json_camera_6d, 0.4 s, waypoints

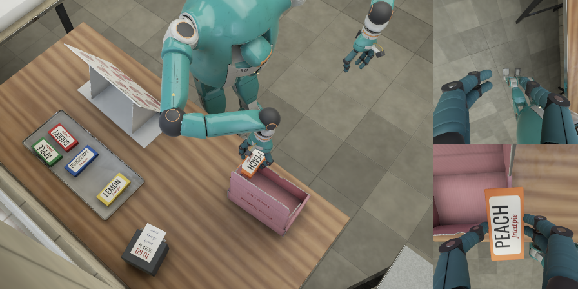R 134 56 1486, -13 59 80, -80 -54 27, 55, tips 0 -36 145, 12 36 146, -12 36 146. L 504 -290 1522, -10 57 81, -87 35 -36, 46, tips 0 32 146, 12 -31 146, -12 -31 146. Base. Camera 1479, -1 -45 -89
{"right": {"position": [0.134, 0.056, 1.486], "rotation": [-0.590, 0.602, -0.538, -0.797, -0.543, 0.266], "gripper": 0.055, "thumb": [0.000, -0.036, 0.145], "index": [0.012, 0.036, 0.146], "middle": [-0.012, 0.036, 0.146]}, "left": {"position": [0.504, -0.290, 1.522], "rotation": [0.488, 0.740, -0.462, -0.867, 0.349, -0.356], "gripper": 0.046, "thumb": [0.000, 0.032, 0.146], "index": [0.012, -0.031, 0.146], "middle": [-0.012, -0.031, 0.146]}, "base": [0.000, 0.000, 0.000]}

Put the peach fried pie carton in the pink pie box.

{"right": {"position": [0.214, 0.127, 1.450], "rotation": [-0.611, 0.587, -0.531, -0.781, -0.559, 0.280], "gripper": 0.040, "thumb": [0.000, -0.021, 0.142], "index": [0.012, 0.023, 0.144], "middle": [-0.012, 0.023, 0.144]}, "left": {"position": [0.505, -0.290, 1.523], "rotation": [0.494, 0.736, -0.463, -0.863, 0.354, -0.360], "gripper": 0.046, "thumb": [0.000, 0.033, 0.146], "index": [0.012, -0.031, 0.146], "middle": [-0.012, -0.031, 0.146]}, "base": [0.000, 0.000, 0.001]}
